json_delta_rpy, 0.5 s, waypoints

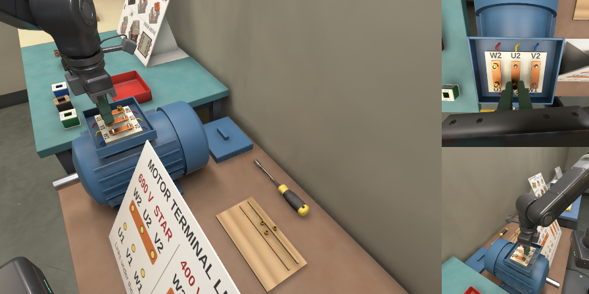R 435 236 260, 0 0 -100, -15 -99 0, 9. Base. Camera 270 -278 629, 52 49 -70, 69 -72 1

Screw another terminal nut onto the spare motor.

{"arm": {"position": {"x": -0.3, "y": -0.2, "z": -0.6}, "rotation": {"roll": 0.0, "pitch": 0.1, "yaw": -64.0}, "grip": 0.00}, "base": {"forward": -0.1, "left": 0.0, "turn_left": 0.0}}
